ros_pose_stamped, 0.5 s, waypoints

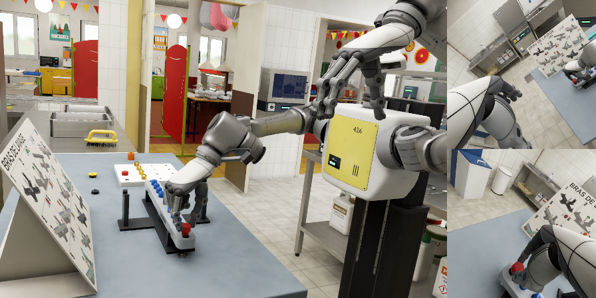R 733 196 88, 0 0 -100, 95 31 0, 8, tips 16 33 134, 17 66 135, 7 49 68, -11 47 60. L 539 439 386, 0 0 -100, -100 0 0, 104, tips 9 10 133, 25 -112 135, 7 -113 135, -11 -113 131. Base. Camera 964 911 440, -39 -89 -23, -92 38 9
right_pose: {position: {x: 0.7326, y: 0.1963, z: 0.0877}, orientation: {x: 0.587, y: 0.809, z: 0.000, w: 0.001}}
right_gripper: {position: 0.0079}
right_thumb: {thumb_x: 0.0157, thumb_y: 0.0331, thumb_z: 0.1340}
right_index: {index_x: 0.0167, index_y: 0.0658, index_z: 0.1352}
right_middle: {middle_x: 0.0072, middle_y: 0.0486, middle_z: 0.0676}
right_ring: {ring_x: -0.0109, ring_y: 0.0471, ring_z: 0.0600}
left_pose: {position: {x: 0.5390, y: 0.4389, z: 0.3855}, orientation: {x: 0.707, y: -0.707, z: 0.000, w: 0.002}}
left_gripper: {position: 0.1037}
left_thumb: {thumb_x: 0.0088, thumb_y: 0.0099, thumb_z: 0.1331}
left_index: {index_x: 0.0249, index_y: -0.1125, index_z: 0.1348}
left_middle: {middle_x: 0.0065, middle_y: -0.1126, middle_z: 0.1353}
left_ring: {ring_x: -0.0113, ring_y: -0.1132, ring_z: 0.1313}
base: {forward: 0.0000, left: 0.0000, turn_left: 0.000}

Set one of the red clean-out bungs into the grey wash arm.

right_pose: {position: {x: 0.7317, y: 0.1973, z: 0.0756}, orientation: {x: 0.587, y: 0.809, z: 0.000, w: 0.002}}
right_gripper: {position: 0.0000}
right_thumb: {thumb_x: 0.0227, thumb_y: 0.0641, thumb_z: 0.1220}
right_index: {index_x: 0.0217, index_y: 0.0367, index_z: 0.1223}
right_middle: {middle_x: 0.0071, middle_y: 0.0478, middle_z: 0.0683}
right_ring: {ring_x: -0.0109, ring_y: 0.0465, ring_z: 0.0602}
left_pose: {position: {x: 0.5382, y: 0.4387, z: 0.3858}, orientation: {x: 0.707, y: -0.707, z: 0.000, w: 0.001}}
base: {forward: 0.0000, left: -0.0001, turn_left: 0.000}
